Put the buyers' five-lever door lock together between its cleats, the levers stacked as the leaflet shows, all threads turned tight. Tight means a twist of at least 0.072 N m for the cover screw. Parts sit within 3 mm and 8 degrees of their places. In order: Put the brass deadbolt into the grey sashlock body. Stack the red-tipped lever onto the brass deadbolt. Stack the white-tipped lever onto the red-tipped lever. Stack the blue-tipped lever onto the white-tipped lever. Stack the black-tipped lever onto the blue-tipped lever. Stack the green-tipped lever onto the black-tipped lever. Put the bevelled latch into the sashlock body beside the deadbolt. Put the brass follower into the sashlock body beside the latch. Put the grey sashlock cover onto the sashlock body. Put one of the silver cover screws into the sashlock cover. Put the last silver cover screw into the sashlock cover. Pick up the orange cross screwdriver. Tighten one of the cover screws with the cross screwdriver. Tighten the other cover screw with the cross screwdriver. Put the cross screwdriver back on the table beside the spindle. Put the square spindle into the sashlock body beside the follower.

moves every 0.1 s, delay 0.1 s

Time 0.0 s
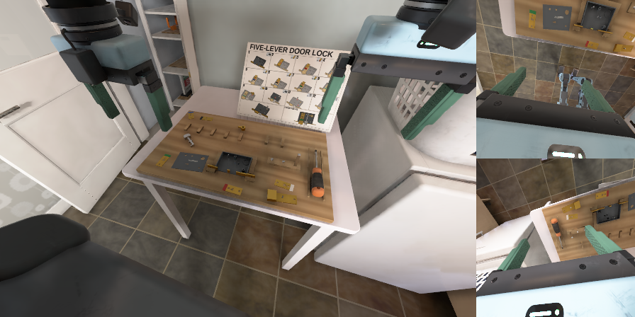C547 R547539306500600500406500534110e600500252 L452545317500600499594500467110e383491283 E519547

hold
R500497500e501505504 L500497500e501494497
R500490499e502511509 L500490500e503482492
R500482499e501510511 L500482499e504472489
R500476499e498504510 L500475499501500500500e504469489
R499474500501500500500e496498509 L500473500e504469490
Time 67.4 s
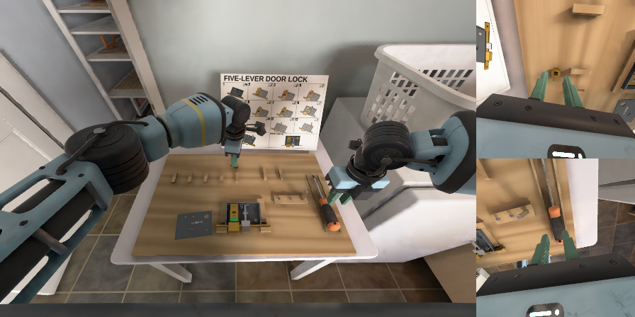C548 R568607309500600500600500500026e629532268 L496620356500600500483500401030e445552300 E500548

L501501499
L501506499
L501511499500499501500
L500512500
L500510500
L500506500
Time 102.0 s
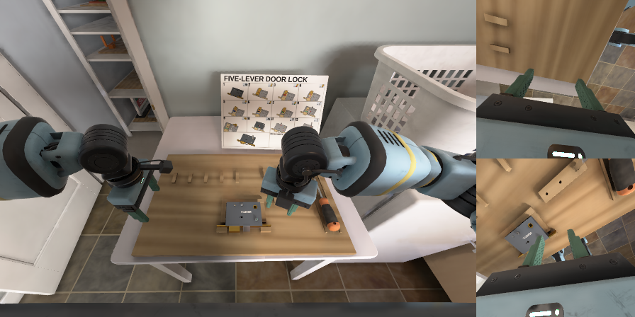C548 R530606304499600500593501464046e602557290 L437609306500600499500499400083e371540270 E500548

R559501506500484499500
R558500506500485499500e541488464
R557501506500485500500e536488463
R552503505500486500500e530491465
R538509503500490500500
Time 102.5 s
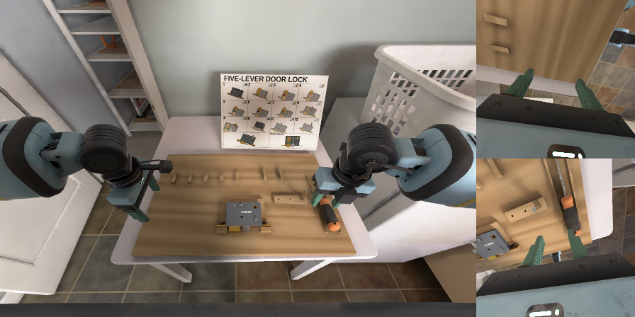C548 R561607307499600500600501492046e626552270 L437608306500600499500499400083e371540270 E500548

R522515502500494500500
R510520502500497499500
R503522501
R500517500
R500511500
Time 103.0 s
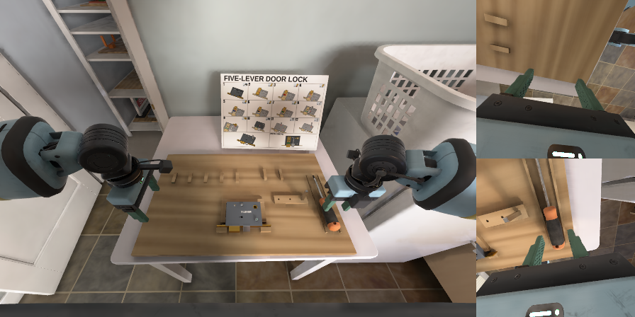C548 R569616308500600500600500500046e631553263 L437608306500600499500499400083e371540270 E500548

R500505500
hold
hold
R498505501
R497511502
R498514502
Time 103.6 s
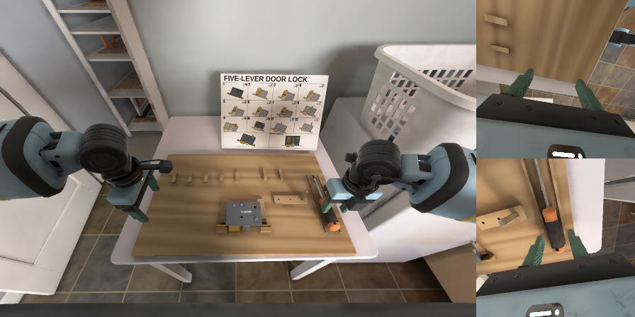C548 R569618308500600500600500500046e631555263 L437608306500600500500500400083e371540270 E500548

R500514500
R500513500
R500511500
R500507500
hold
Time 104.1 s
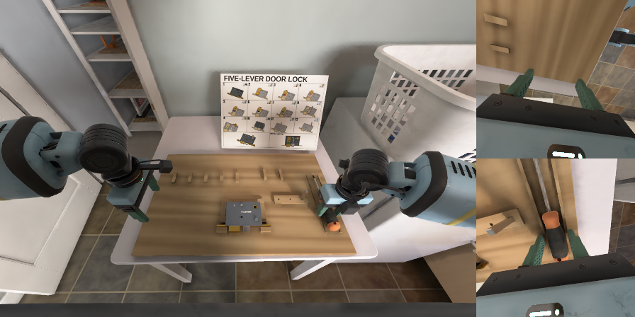C548 R569625308500600500600500500046e630558264 L437608306500600499500499400083e371540270 E500548

R500500500
R500500500500500500474
hold
hold
hold
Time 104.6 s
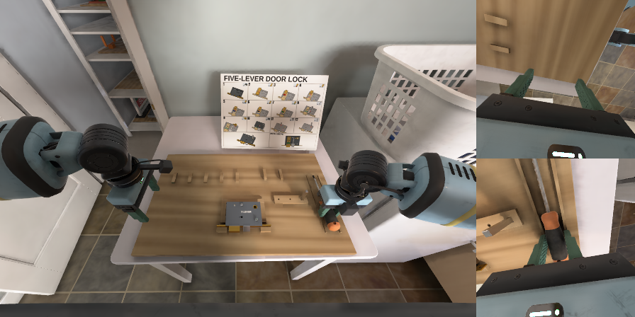C548 R569626308500600500600500500033e630558264 L437608306500600499500499400083e371540270 E500548

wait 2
R500491500
R499482499 L501500500500499499467
R496475497499503500500 L508497499501499498500
R491473494496506501500e497490507 L517493498502498496500
R482472491493511501500e493491513 L531486497503496492500
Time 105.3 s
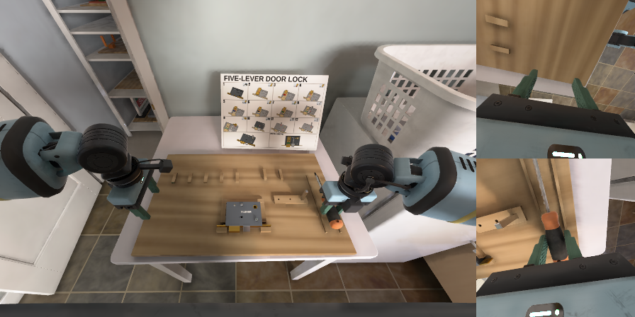C548 R568619308500600499600500498033e630556264 L439608306501600500501500400061e371540270 E500548

R475475487490517501500e488495518 L541481496503495489500
R469477486487521502500e485498520 L550478495504494487500
R466478487486523504500e485499519 L555476494504493485500
R467479490486524505500 L558474494504493484500e517495517
R469480493487524507500 L558474493504494484500e519494518
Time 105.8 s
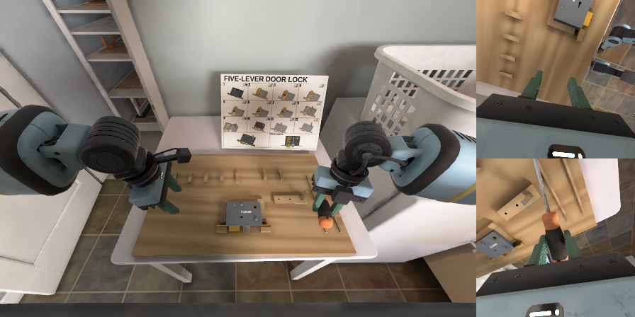C548 R554606302493598481594500466033e624553272 L461598304521598508512506401050e376538277 E500548

R472479496488524508500 L558473494503494484500
R475480497488524509500 L557474494502494484500
R478480500489524510500 L557473494502494483500
R481481501490524511500 L557473494503494483500
R486482502491525512500 L556473493502494483500e532498518
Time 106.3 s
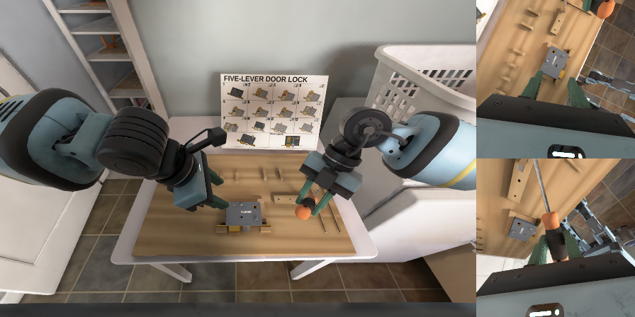C548 R540595299467589468570500428033e622554275 L492583301547587517525505403050e390537287 E500548

R490483503492524512500 L555474493501495484500
R494485502494520511500 L547482494501496487500
R496489501496515508500 L538493494501497491500
R498493501498508505500 L526501494501499495500
L517505495
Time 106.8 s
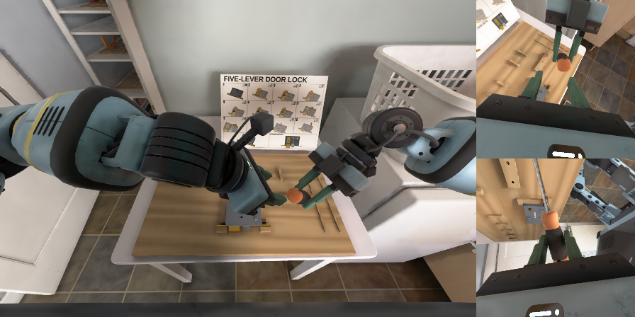C548 R534587300438575477535500406033e629555266 L521573297565572524534500406050e410540297 E500548

L508504497500500499500
hold
hold
hold
L505506502
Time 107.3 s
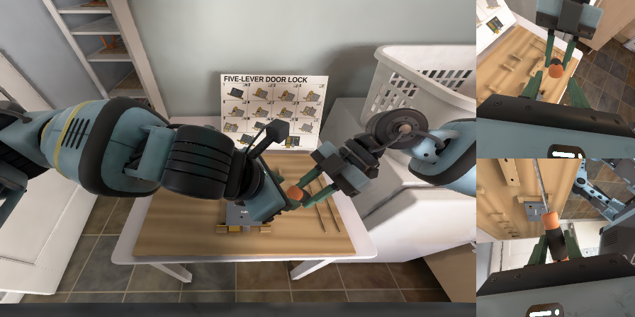C548 R534587300438575477535500406033e629555266 L524574296566571524535500406050e412541298 E500548

L510511504
L513515505
L515516506
L513515505
L511512504e511506502
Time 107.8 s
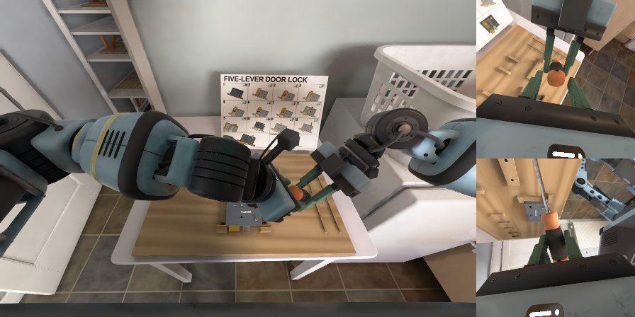C548 R534587300438575477535500406033e629555266 L530581298566571524534500406050e417545299 E500548

L506506502e507502501
Le502499501
hold
R500500500 L499501501500500500470
L500500501
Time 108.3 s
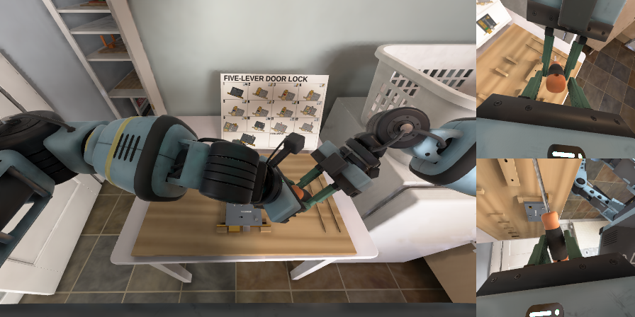C548 R534586300438575477535500406033e629554266 L532583299566571524534500406046e420545299 E500548

hold
R500500500500501500500
hold
hold
R500500500500500500513
hold
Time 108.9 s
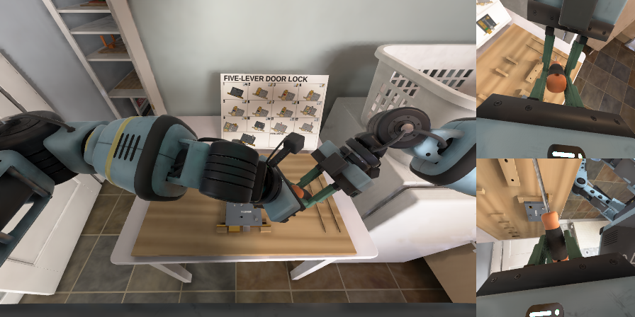C548 R534586300437575477535500406033e629554266 L532583299566571524534500406032e420546299 E500548

hold
hold
hold
R504495502
R510488504 L499499500499499500500
R518479507 L497499500494493500500
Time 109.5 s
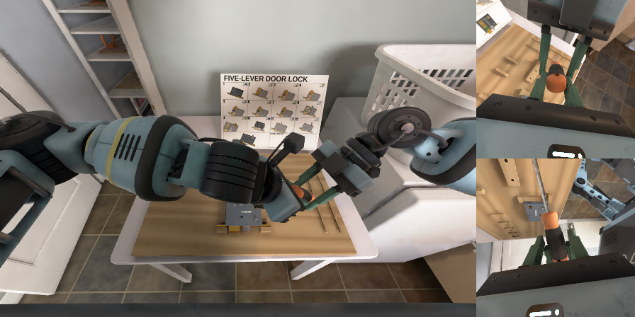C548 R535585300438575477535500406046e629554266 L532583299566571524534500406032e420546299 E500548

R523473508 L495498500487487501500
R525470509 L492497501478478502500
R524471508 L489495502472469503500e508495501
R518478507 L487495501470463505500e510493502
R512485505 L486494501470460506500e512492502
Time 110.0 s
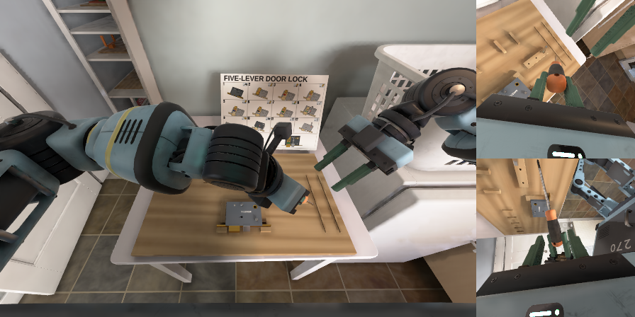C548 R546572305437575477535500406046e632549263 L528582299556580521563475426032e422545300 E500548

R506493502 L485494502472457506500e512492502
L486493502475455507500e512490502
L485494501477454508500e515489501
L485493501480454509500e513488501
L485493502483453510500e513488501
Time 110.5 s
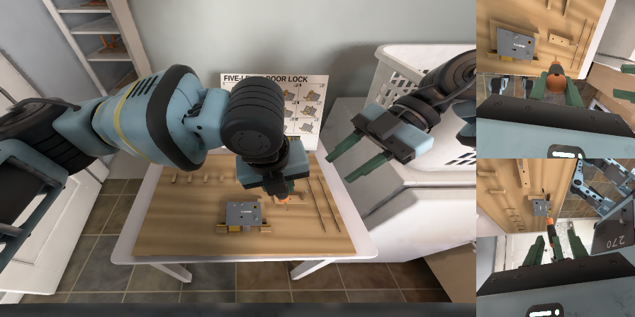C548 R550568306438575477535500406046e632547263 L520578300528595511593470520032e429540301 E500548

L486493501485452511500e514486500
L487492501488455511500
L488495501492460511500
L491501501495472508500
L496505501498485505500
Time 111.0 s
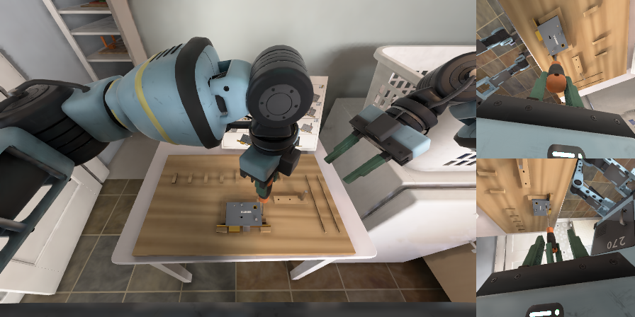C548 R550569306438575477535500406046e632547263 L513576301504600501555496583032e435535301 E500548

L498507500500493502500
L499507500
hold
hold
hold
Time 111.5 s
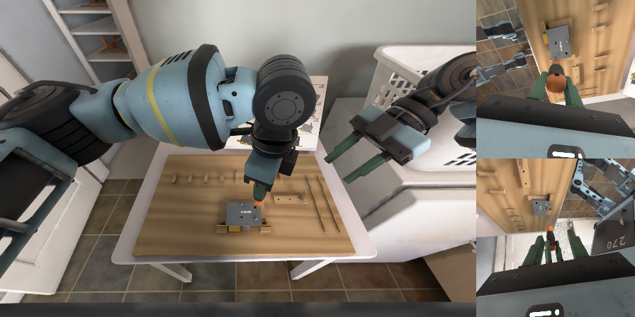C548 R550568306438575477535500406046e632547263 L512579301500600500543500590032e435536301 E500548

L502501500499500500500
L503502501
hold
L501500500
hold
hold
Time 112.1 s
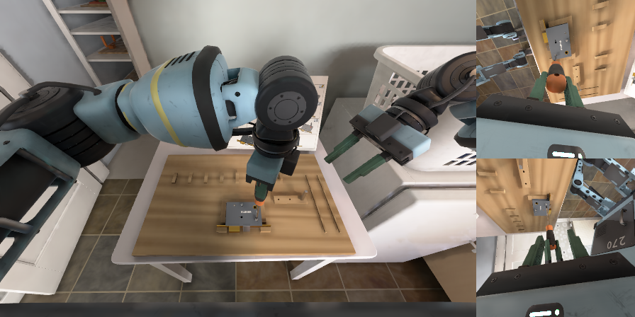C548 R550568306438575477535500406046e632547263 L513579302500600500543500591032e436536301 E500548

L500500499
L500501499
L500503500
L500504500
L500504500
L500504500
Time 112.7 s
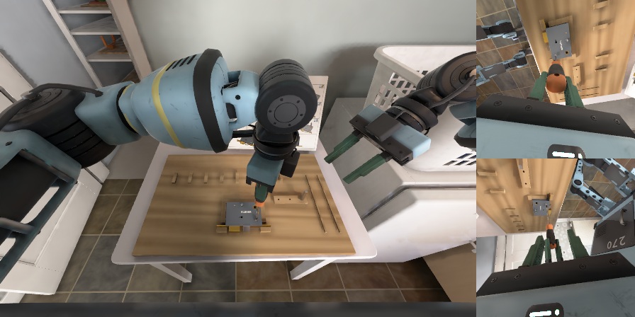C548 R550568306438575477535500406046e632547263 L513580301500600499543500590032e436537301 E500548

L500503500
hold
hold
L499502500500525500500
L499502500500550500500
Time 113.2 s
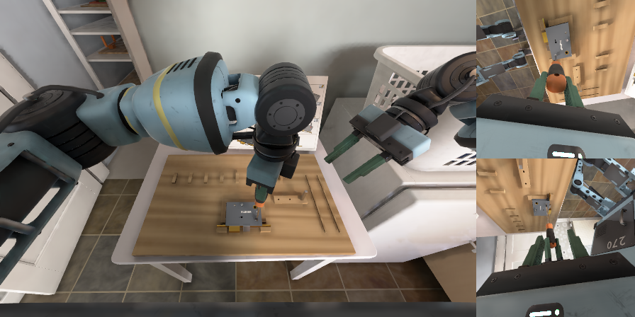C548 R550568306438575477535500406046e632547263 L513581301500600500546500589032e436537301 E500548

L499502500500559501500e499499500
L499501500500559501500
L499501500501559500500
L499501501501558500500
L499501501500557500500
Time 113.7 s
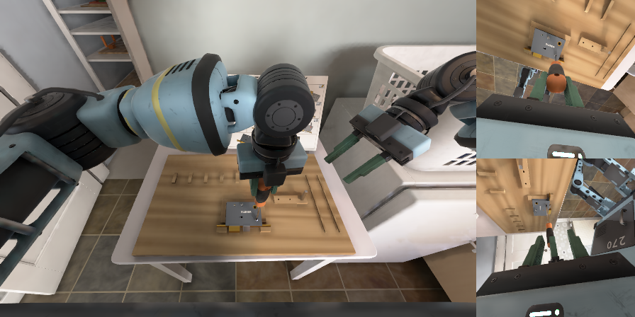C548 R550568306438575477535500406046e632547263 L512581301500600500600500501032e436538301 E500548

L500501501500557500500
L500501501501557500500e500500500
L500501501501557500500
L500501501500557500500
L500501501500556500500
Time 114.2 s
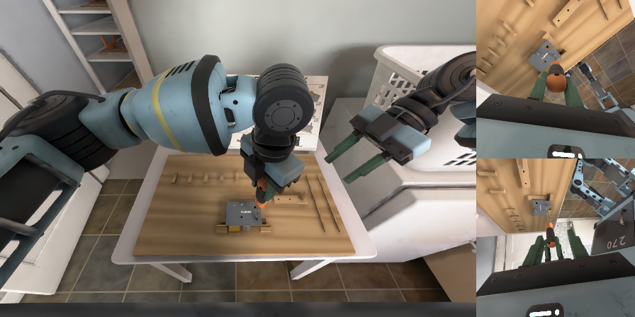C548 R550568306438575477535500406046e632547263 L512581301500600500540500408032e436539301 E500548

L500501501500556500500e499500500
L500501501501557500500
L500501501500557500500
L501501501500557500500
L501501501500557500500e500500500
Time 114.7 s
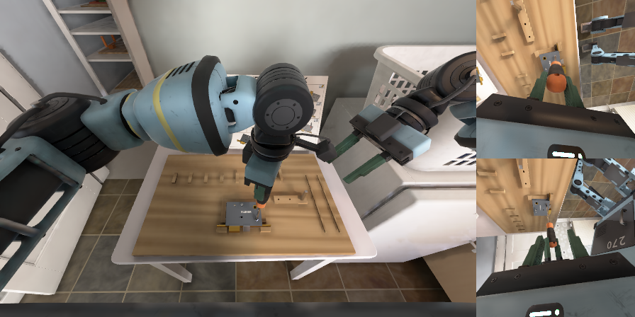C548 R550568306438575477535500406046e632547263 L512581302499600499439499420032e436540301 E500548

L501501500500557499500
L501501500500557499500
L501501500500559499500
L502501500500560499500e500500500
L502501500500560500500
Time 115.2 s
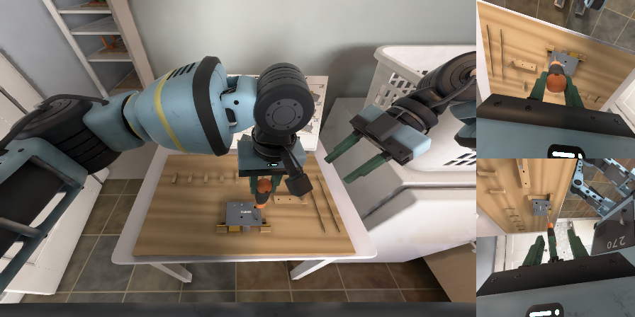C548 R550568306438575477535500406046e632547263 L512581302500600500400500505032e436540301 E500548

L501501499500550500500
L501501500500527499500
L500501500500509499500
hold
hold
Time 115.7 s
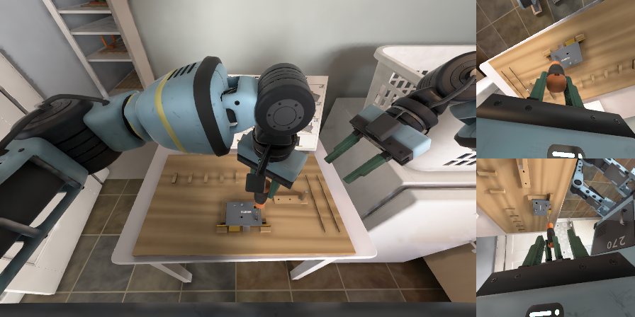C548 R550568306438575477535500406046e632547263 L512581302500600500420500560032e437540301 E500548

L500498499500494500500e498490500
L500495499500486500500e498483500
L500494499499469499500e497486500
Re501498500 L499497500500451499500e498493499
L499499500500443500500
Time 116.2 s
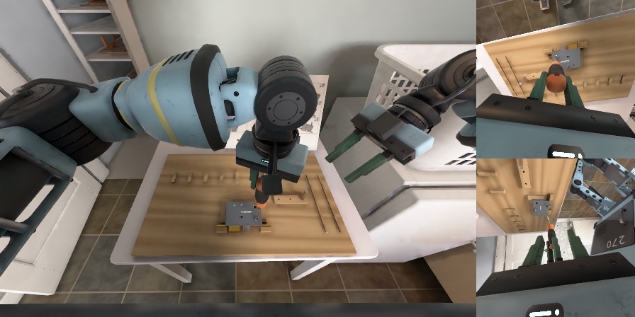C548 R550567306438575477535500406046e632547262 L512579301500600500404500530032e436535301 E500548

L500499500500442500500e500493499
L500500500499442500500
L500499500500441500500
L500501500500441500500
L500499500500442500500e500495500
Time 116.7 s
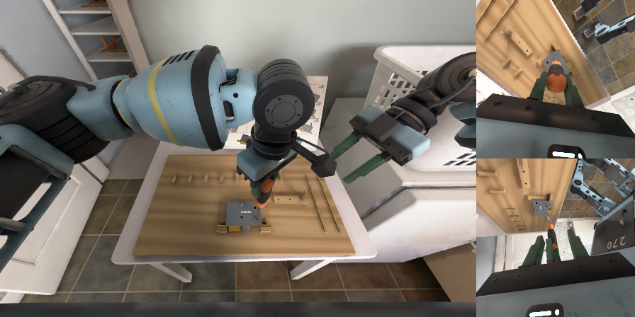C548 R550569306437575477535500406046e633547262 L512580301500600500430500429032e435534301 E500548

L500500500500442500500
L500499499500441500500e499492499
L501498499500441500500
L500500500500441500500
L500502500499442499500e500497500
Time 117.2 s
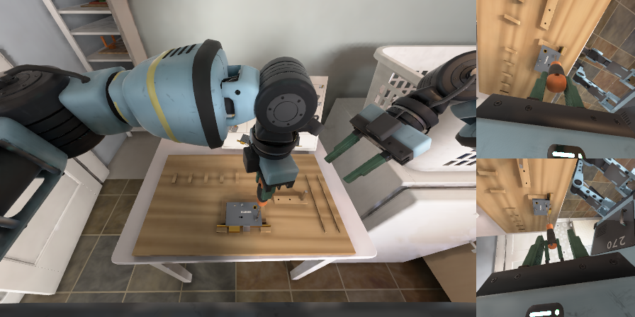C548 R550568306438575477535500406046e633547262 L512580301499600500541500409032e435530301 E500548

L500499500500442499500
L500499500500441500500
L501498500500441500500e500490499
L501501500500441500500
L500500500500442499500
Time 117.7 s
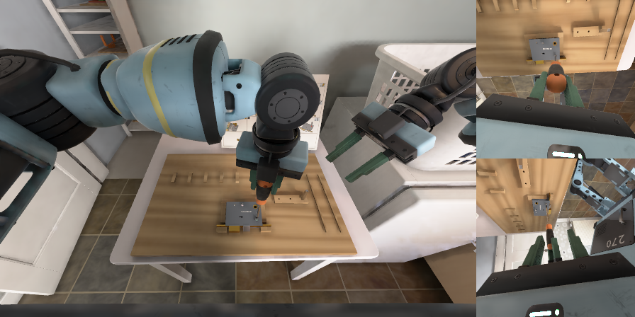C548 R550567306438575477535500406046e633546262 L512578301500600500599500484032e435526300 E500548

L500500500500442499500
L500499501500441500500e499490498
L500500500500441500500
L500500500500446500500
L500502500500466500500
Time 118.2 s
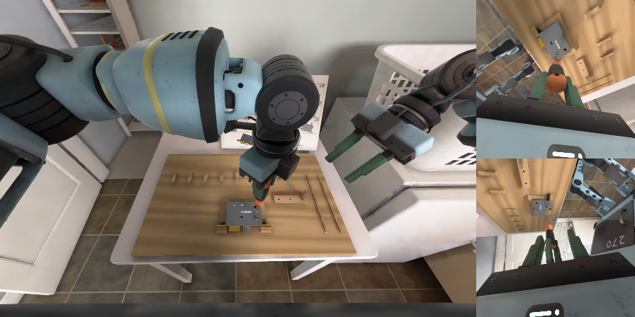C548 R550567306437575477535500406046e632546262 L512579301500600500560500580032e435522299 E500548

L500502500500487500500
L500504500
L500505500500504500500
L500503500500525500500e500504501
L500501500500547500500
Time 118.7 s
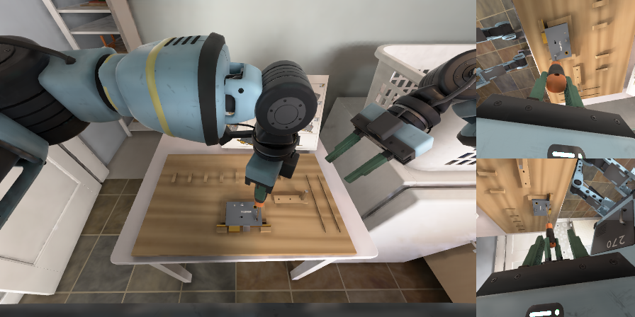C548 R550567306438575477535500406046e632546262 L512581301500600500549500587032e435523299 E500548

L500501500500557500500e499508502
L500501500500559500500
L500501500500560500500e499506501
L500501500500560500500
L500501500500560500500
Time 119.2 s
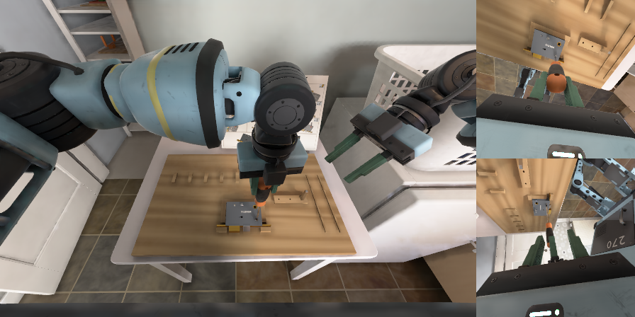C548 R550568306437575477535500406046e632546262 L512581301500600500600500499032e435527300 E500548

L500501500500560500500e499507501
L500501500500560500500
L500501500500560500500
L500501500500559500500e499503500
Re500501500 L500501501500559500500
